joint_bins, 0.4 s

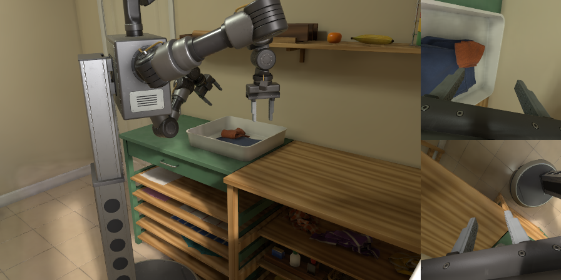R joints 121 43 -117 127 -73 15 93, 432 -290 332, 0 0 -100, -98 22 0, 48. L joints 14 -4 24 137 -17 -104 -83, 494 382 266, 66 23 -71, 68 23 70, 90. Torso joints 849. Base. Camera -150 -1420 704, 30 89 -34, 94 -33 -4

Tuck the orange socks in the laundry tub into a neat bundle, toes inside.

128 128 128 128 128 128 128 112 124 127 127 135 128 129 129 208 128 128 128 128
